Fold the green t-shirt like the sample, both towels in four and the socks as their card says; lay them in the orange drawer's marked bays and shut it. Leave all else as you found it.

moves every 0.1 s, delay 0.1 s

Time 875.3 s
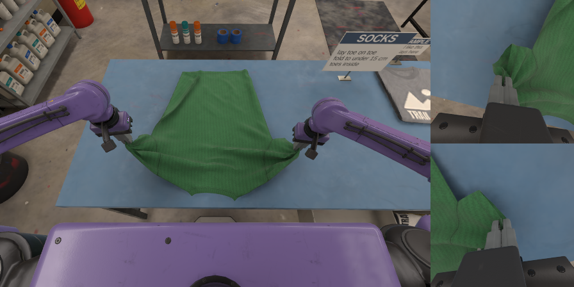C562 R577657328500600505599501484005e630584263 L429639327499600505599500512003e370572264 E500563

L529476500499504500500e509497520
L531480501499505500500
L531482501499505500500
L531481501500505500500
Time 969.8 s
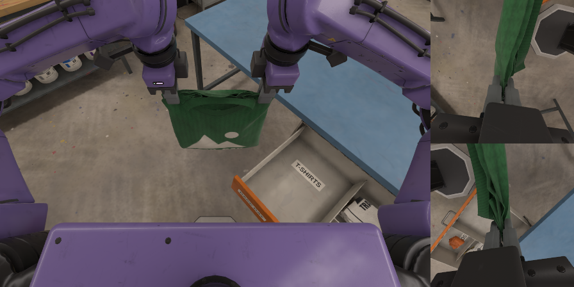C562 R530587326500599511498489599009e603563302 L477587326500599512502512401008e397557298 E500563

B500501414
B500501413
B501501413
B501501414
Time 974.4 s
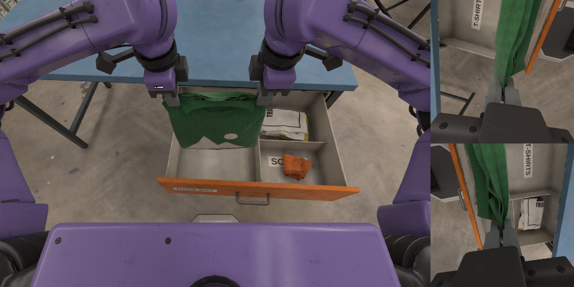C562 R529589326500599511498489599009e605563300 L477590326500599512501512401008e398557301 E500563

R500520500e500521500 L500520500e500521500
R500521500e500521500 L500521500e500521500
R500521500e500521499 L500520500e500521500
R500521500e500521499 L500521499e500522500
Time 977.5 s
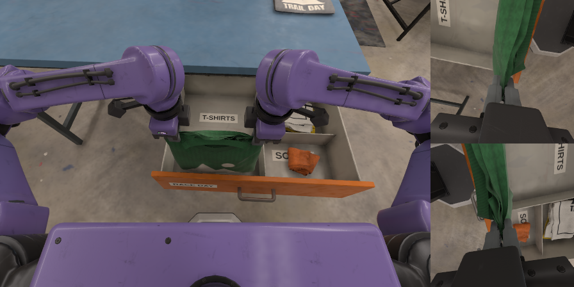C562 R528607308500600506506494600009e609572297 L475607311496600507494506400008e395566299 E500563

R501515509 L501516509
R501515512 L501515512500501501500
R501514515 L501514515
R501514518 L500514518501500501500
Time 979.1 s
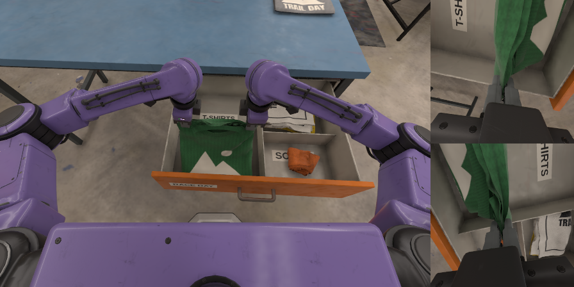C563 R530632335500600509506491599009e604593295 L477632338490599510493509401008e404585303 E500563

hold
hold
hold
hold
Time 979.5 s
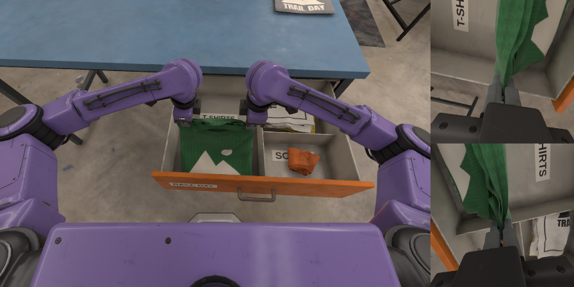C562 R530632336500600510506490599009e604594296 L477632339490599510493510401008e404586304 E500563

R500500500
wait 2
R500507508501500500500 L501507508501500501500
R501515515 L501515516502501502500
R502521521502500500500 L502522521502501502500
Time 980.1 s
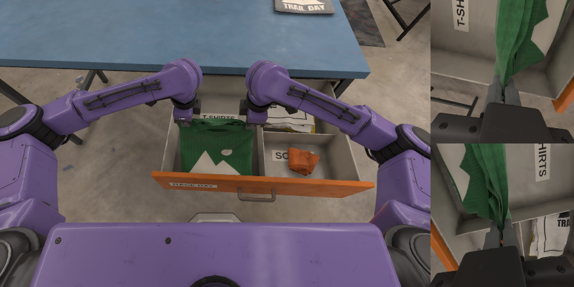C562 R530633336500600510506490599009e604594296 L477633339490599511493510401008e405586304 E500563

R502523523 L502523523502501502500
R502522523503500500500e492516498 L502523523502500502500e512515501
R502523522e491516498 L502522522503500502500e513516501
R501523522503500500500e491515498 L501522523
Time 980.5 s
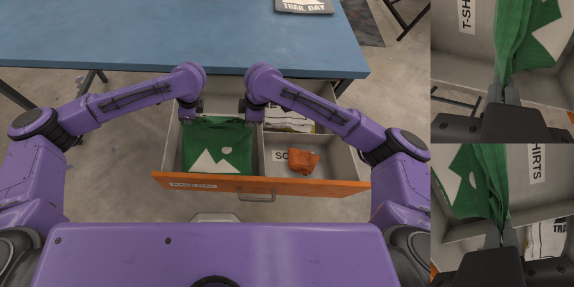C562 R530640344501599511506489599009e602598295 L478640347487598513493512401008e409590304 E500563

R502523523503501500500e491512499 L501522523503501502500
R501522523503501500500e491511499 L502522523
R502522523503501500500e490511500 L502522523503501502500
R502523522503500500500e490510500 L502523523503501501500
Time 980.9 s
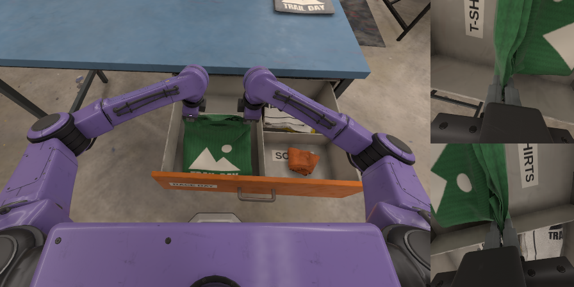C562 R531649352501599514506486599009e598603295 L478648355485598515492514401008e414595305 E500563

R502523523504500500500e490510500 L501523523504501501500
R501523523504500500500e490509500 L501523523504501501500
R501523523504500500500e489508501 L502523523504501501500
R501523523504500500500e489507501 L501523523504501501500
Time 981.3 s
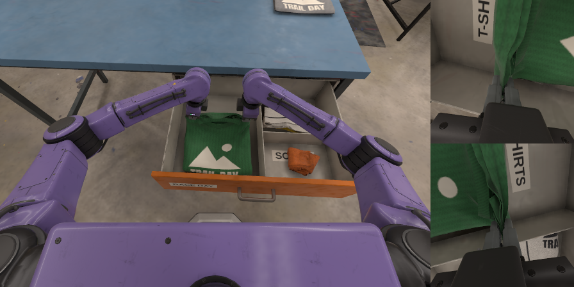C562 R532657360501599517506483598009e594606295 L479656363484597518491517402008e419598305 E500563

R502523523504500500500e488507501 L501523524505501501500
R502524523504500500500 L501523523505501501500
R501523522504500500500 L502523523504501501500
R501521519504500500500 L502520520504501500500
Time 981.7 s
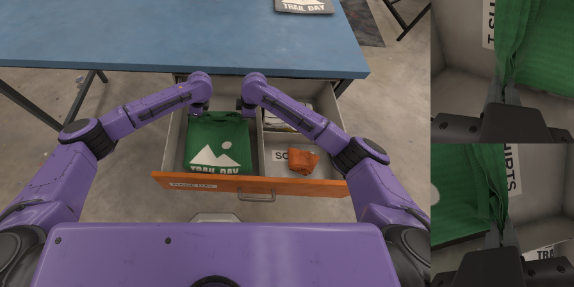C562 R532665368501598521506479598009e590609296 L480665371482596522490521403008e425601306 E500563

R501517516504500500500 L501517517
R501515514 L500515514503501500500
R500514513503501500500 L500515513503501500500
R500515513503501500500e490505501 L501515513503501500500
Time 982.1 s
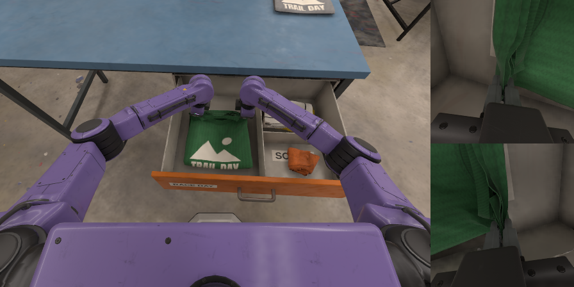C562 R533672374501597524505476597009e586609297 L480672377482595525489524403008e431602306 E500563

R500515512503500500500e490505500 L501514513503500500500
R501513510503500500500 L501512511503500500500
R501511509503500500500 L500511509
R501510508 L500510507502501500500
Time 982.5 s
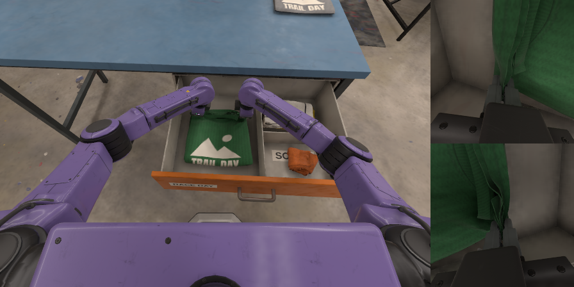C562 R533677378502596527506473596009e582611298 L480677382482594528489527404008e436603306 E500563

R501510507502500500500 L500510507502501500500
R500507505
hold
hold
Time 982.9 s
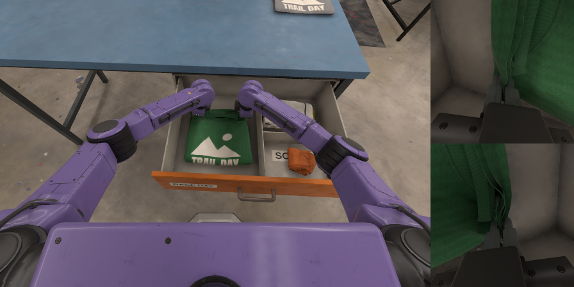C562 R533680381501596529506471596009e581611299 L481680384483594530488528405008e439603307 E500563

hold
R500502502500500500510 L499502503501500500506
R501501503501500500513 L500502504501500500514e502503498
R500500505 L500501505
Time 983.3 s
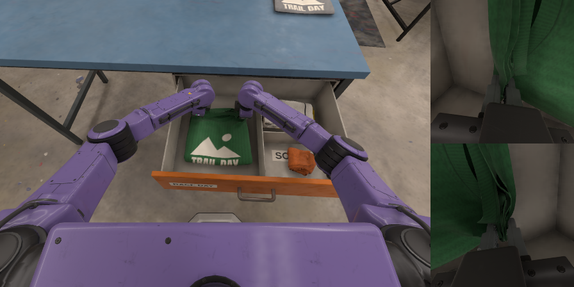C562 R533680381501596529505471595022e580611299 L480680385483594531488529405022e438603307 E500563

R500499504501500500508 L501499504501500500507
R500498505 L501498504
R500498505501500499507 L501499505501500500508
R501498506 L501499506501500500500
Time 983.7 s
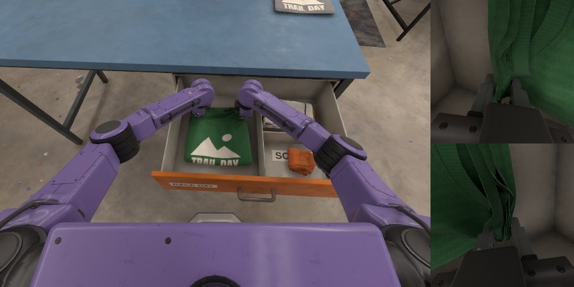C562 R533680383501595530505470595037e580610299 L481680386483593532488530405038e440603306 E500563

R501498505502500500508 L500498506501500500507
R500498506 L500498506
R500498505 L500498505501500499500
hold
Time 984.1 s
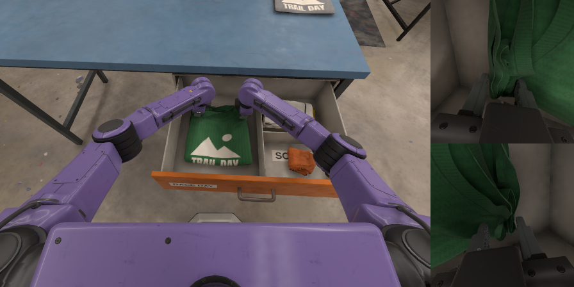C562 R533679385501595532505468595045e579610300 L481679388483593532488531406045e442603307 E500563

L500499502501500500500
hold
R500500500
hold
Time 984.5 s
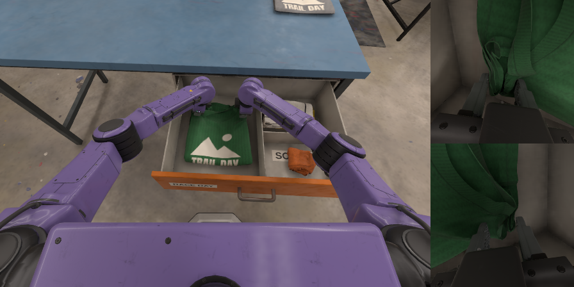C562 R533679385501595532505468595045e579609300 L481679389483593533489532406045e442602307 E500563

hold
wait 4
R500499503501500500510 L500499503501501500510
R500498506502500499520 L501498505502501500520
R500497508 L501497507
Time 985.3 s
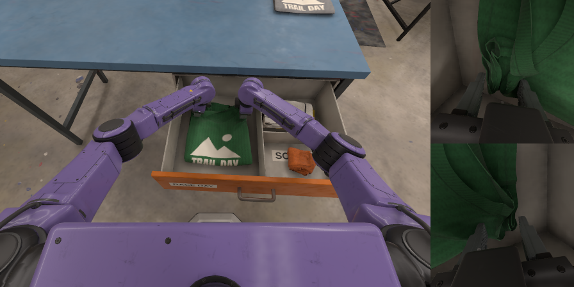C562 R533679386501595532505468594065e578609300 L481679389483593534488532406065e442602307 E500563

R500497507502500500510 L501497507502500500510
R501496508502500500500e497501500 L501497508502500500500
R501497508503500500496 L501497508502500500496
R501498507503500500500 L501498508503501499500
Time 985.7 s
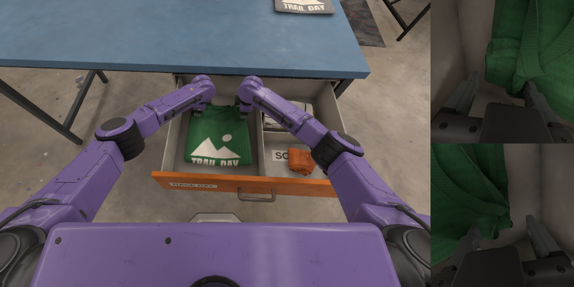C562 R533678389502594535505465594075e577609301 L481678392483592536488534407075e444601307 E500563

R500499506503500500491 L500499507503501499493
R500499506503500500500 L500499506504501500500
R500499506504500500496 L500499506504500500496
R500499506504500500500 L501499506503500500500
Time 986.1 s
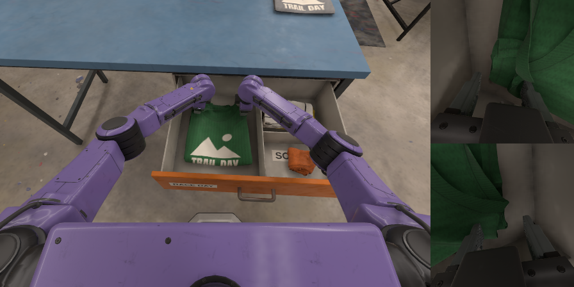C562 R534677391502593538505462592062e577609301 L481677394484590540487538408062e445601307 E500563

R501500505503500500500 L501500505503501500500
R500500504502500500500 L500500504502501500500
L499500502
hold
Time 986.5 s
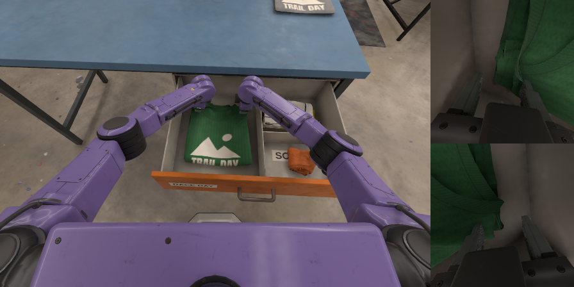C562 R534677393502591541505459591062e577609301 L482677396484589543486541410062e445601307 E500563

hold
hold
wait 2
R500500502501500500495 L500501502501500500495
R501501505502500499490 L500501504502500500490
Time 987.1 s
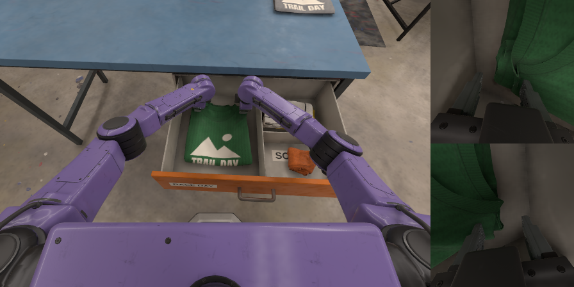C562 R534677393502591541505459591062e577609301 L482677396484589543486541410061e445601307 E500563

R501502507503500499500 L500502506503501500500
R500502507504500500497 L500502507503501500497
R500502506 L500502507503501500500
R500502506503500500496 L501502506503500500496
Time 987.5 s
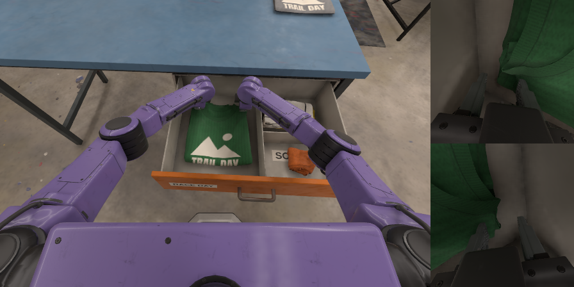C562 R534678395502590545505455589049e576608301 L482678398485588545486544411049e446601307 E500563

R501502506 L501502505
R500502506502500500497 L500502505502500499497
R501503505 L500502505
R500503505502500500500 L500502505502501500500
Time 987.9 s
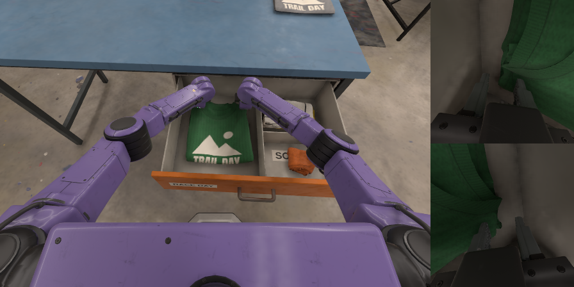C562 R534678397502588546505453588042e574608302 L482678400485587548486546412042e449601307 E500563

hold
hold
L500501501
hold
